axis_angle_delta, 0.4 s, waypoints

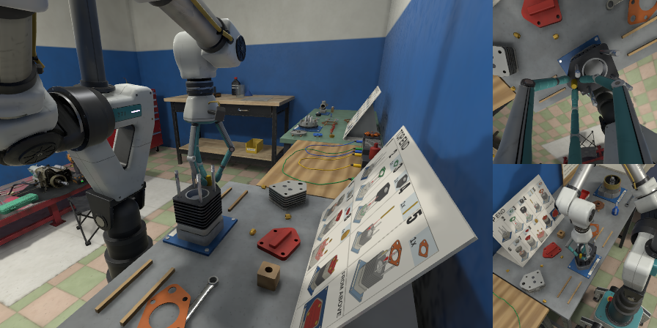R 299 35 135, 1 0 -100, -88 -48 -1, 24, tips 0 -18 199, 15 9 199, -16 9 200. Camera 612 -451 392, -37 86 -36, 92 39 -2

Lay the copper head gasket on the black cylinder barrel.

position: 0.0 0.0 7.4; rotation: -0.36 0.93 -0.02 0.9; thumb: 0.0 0.0 0.0; index: 0.0 0.0 0.0; middle: -0.1 0.1 0.0
